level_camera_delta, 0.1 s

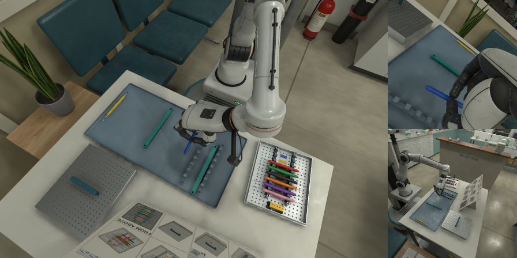R 17 626 290, -12 99 4, -90 -12 43, 0, tips 25 55 154, 26 79 157, 9 62 95, -14 57 85, -30 57 77. Base. Camera 682, 4 88 47, 100 -4 0

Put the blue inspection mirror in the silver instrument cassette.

R548486495503474515501t501506497i501493497m500500496r499501497l500501497 B500500500
